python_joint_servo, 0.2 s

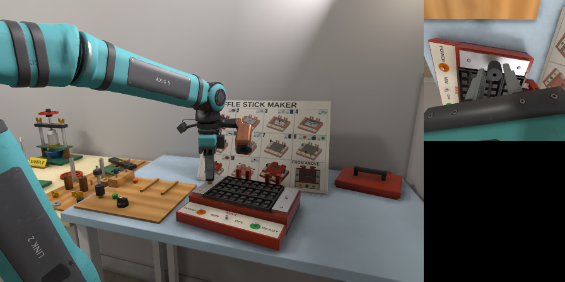R joints 30 -20 125 0 75 58, 387 -192 88, 0 0 -100, 100 4 0, 33. Camera -349 -310 368, 96 14 -24, 14 -99 -2
arm.servo_j([0.531, -0.357, 2.179, -0.001, 1.317, 1.005])
arm.gripper.move(0.033)

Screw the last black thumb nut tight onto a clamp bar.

arm.servo_j([0.530, -0.357, 2.168, -0.001, 1.328, 1.005])
